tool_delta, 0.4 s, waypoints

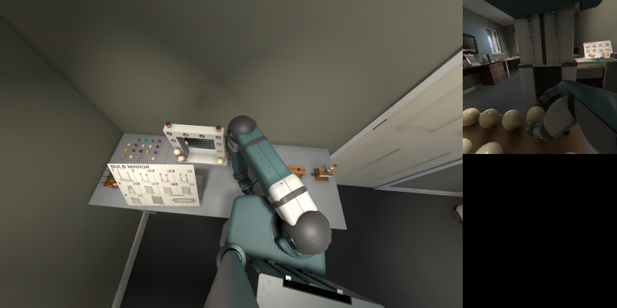R 178 887 126, 71 65 -27, -24 -14 -96, 32, tips 15 22 124, 21 69 125, 4 69 126. Base. Head 12 62. Camera 949, 0 88 47, 100 0 0

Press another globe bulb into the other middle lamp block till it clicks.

R529505476500500500485t501513497i500491498m500495499 B500500500
